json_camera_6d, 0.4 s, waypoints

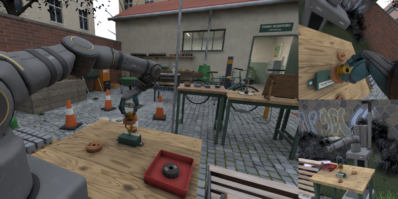R -87 59 631, -3 97 25, -95 6 -32, 23, tips 12 20 104, 18 55 105, 4 57 105. Base. Camera 361, 2 -97 -25
{"arm": {"position": [-0.087, 0.059, 0.631], "rotation": [0.322, 0.247, -0.914, -0.946, 0.057, -0.318], "gripper": 0.023, "thumb": [0.012, 0.020, 0.104], "index": [0.018, 0.055, 0.105], "middle": [0.004, 0.057, 0.105]}, "base": [0.000, 0.000, 0.000]}

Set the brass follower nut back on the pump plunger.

{"arm": {"position": [-0.087, 0.063, 0.632], "rotation": [0.290, 0.250, -0.924, -0.957, 0.049, -0.287], "gripper": 0.008, "thumb": [0.015, 0.038, 0.099], "index": [0.017, 0.044, 0.102], "middle": [0.004, 0.050, 0.103]}, "base": [0.000, 0.000, 0.000]}
